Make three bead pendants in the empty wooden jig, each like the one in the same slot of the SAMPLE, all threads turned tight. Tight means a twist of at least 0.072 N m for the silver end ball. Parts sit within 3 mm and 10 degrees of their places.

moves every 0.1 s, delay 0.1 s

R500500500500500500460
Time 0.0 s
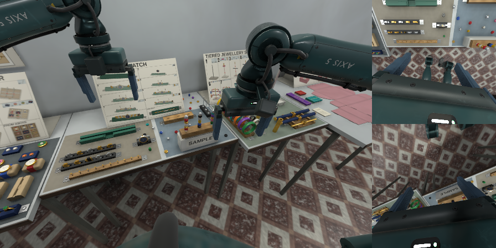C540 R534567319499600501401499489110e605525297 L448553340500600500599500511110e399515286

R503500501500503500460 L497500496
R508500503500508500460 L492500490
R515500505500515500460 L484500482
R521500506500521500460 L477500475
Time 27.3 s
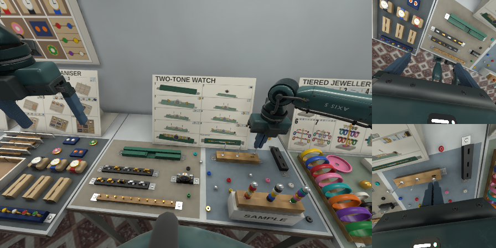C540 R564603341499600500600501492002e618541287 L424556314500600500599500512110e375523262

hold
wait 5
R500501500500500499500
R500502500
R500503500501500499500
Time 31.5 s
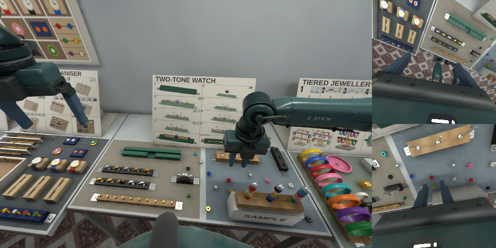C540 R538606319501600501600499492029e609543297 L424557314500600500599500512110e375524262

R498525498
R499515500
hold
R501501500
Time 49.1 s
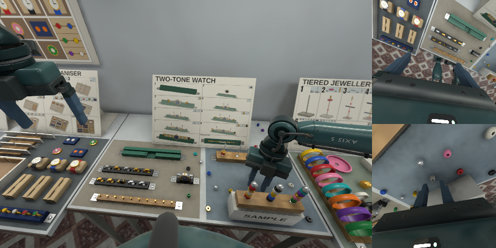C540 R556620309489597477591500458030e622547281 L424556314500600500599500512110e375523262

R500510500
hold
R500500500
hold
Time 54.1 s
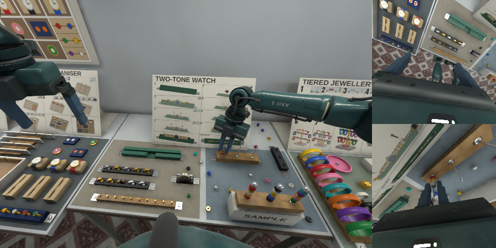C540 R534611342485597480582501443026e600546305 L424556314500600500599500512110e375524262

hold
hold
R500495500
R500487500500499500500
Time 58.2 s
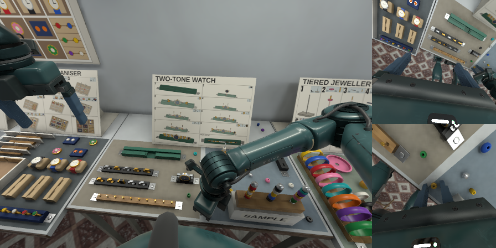C540 R516624295500600501557499582020e587553311 L424556314500600500599500512110e375523262

hold
hold
hold
R500496500500500500496e500494501
R500488500
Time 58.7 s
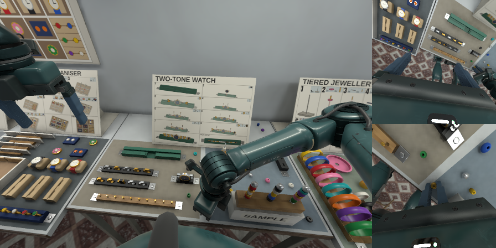C540 R516623295500600501557499582015e587552311 L424556314500600500599500512110e375523262

R500476500
R501465501
R503458507
R506457516
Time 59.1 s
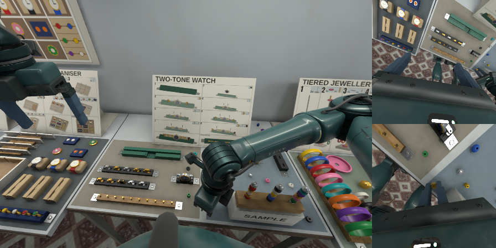C540 R516612295500600501557499582015e590544311 L424556314500600500599500512110e375524262

R511464526
R515476537
R518487544
R520495547e517495489
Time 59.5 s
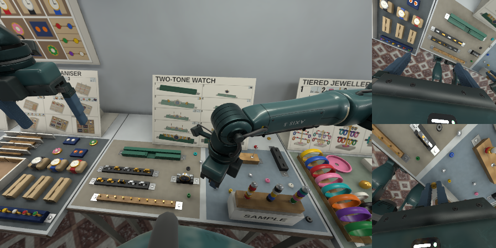C540 R521598308500600501557499582015e598538306 L424556314500600500599500512110e375524262

R520499548
R519500548
R519501545
R518501541
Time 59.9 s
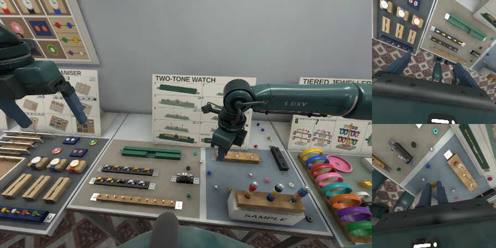C540 R530596329500600501557499582015e601538304 L424556314500600500599500512110e375523262

R514500534
R509500525
R505500514
R502500505
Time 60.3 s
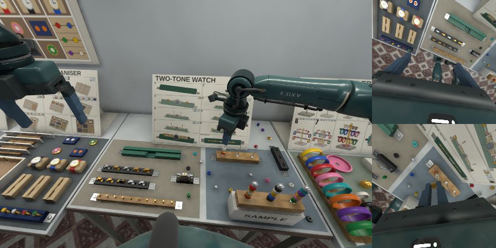C540 R535597342500600501557499582015e601538304 L424556314500600500599500512110e375523262

R501500501
hold
hold
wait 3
R499505500
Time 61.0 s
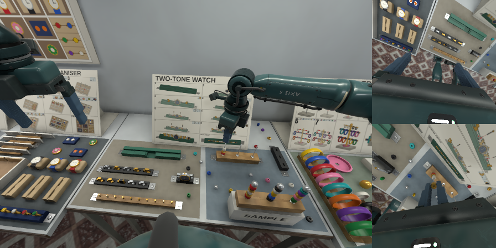C540 R536597343500600502557499582015e601538304 L424556314500600500599500512110e375523262

R499510500
R500511499499500500500
R500510499
R500511500
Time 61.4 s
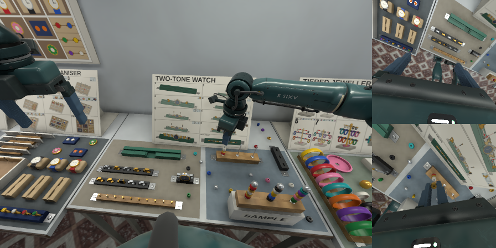C540 R535600343500600501557499582015e600540304 L424556314500600500599500512110e375523262

R500513501
R500513500
R500512500
R500507500
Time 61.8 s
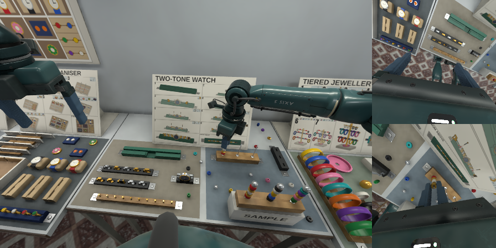C540 R535606343500600501557499582015e600543305 L424556314500600500599500512110e375523262

hold
hold
R500500500500500500515
hold
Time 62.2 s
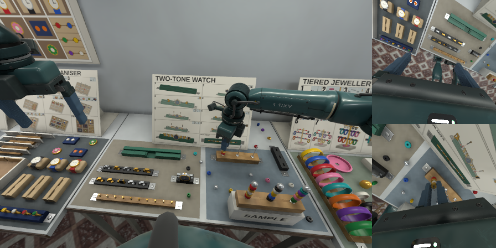C540 R535607343500600501557499582015e600543305 L424556314500600500599500512110e375523262

hold
hold
R500499500
R500491500
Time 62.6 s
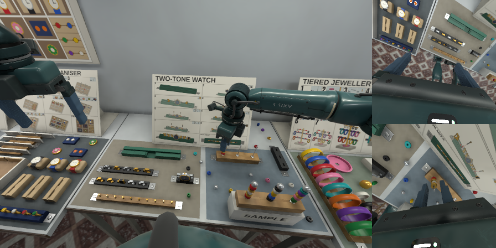C540 R535607343500600501557499582030e600543305 L424556314500600500599500512110e375523262

R502482501e501489499
R509475503
R520473507
R534483512
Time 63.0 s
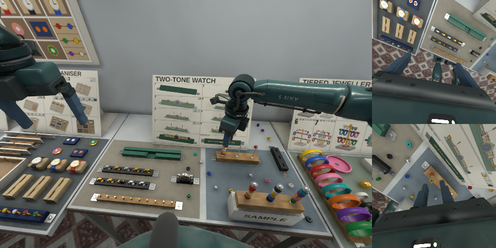C540 R540598344500600501557499582030e603539303 L424557314500600500599500512110e375524262

R544494515500499500500
R544500516500495500500
R539500514500491500500
R532501511500486500500
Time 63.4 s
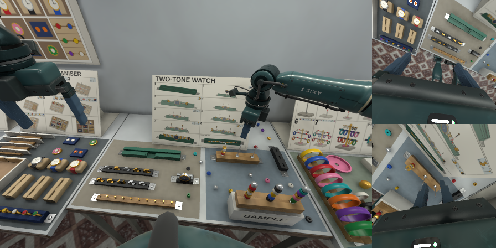C540 R558596351500600501551499586030e610539296 L424556314500600500599500512110e375524262

R527502509500483500500
R524505509500482500500
R522508508500481500500
R520513507500481499500
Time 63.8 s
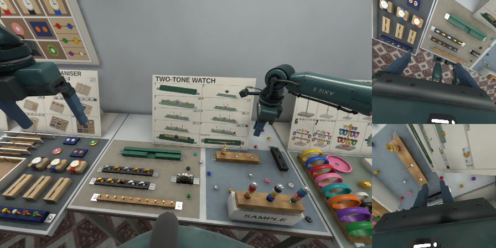C540 R569598355499600501526499596030e613541293 L424556314500600500599500512110e375524262

R518519507501482499500
R514528505501484500500
R509533503500487500500
R504529502500492500500e498506502
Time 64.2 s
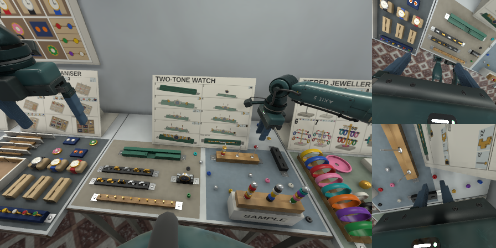C540 R575610357500600501503499600030e614545293 L424556314500600500599500512110e375524262

R501521501
R500510500
hold
R500500500500500500500
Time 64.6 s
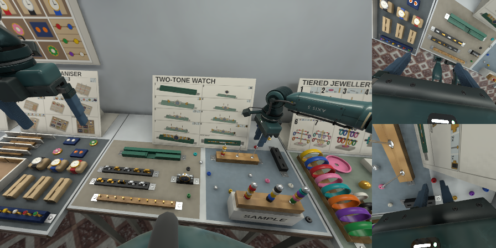C540 R578611358500600501501499600030e615541293 L426552316500600500599500511110e376519264

hold
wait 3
R500509500
R500517500
R500520500
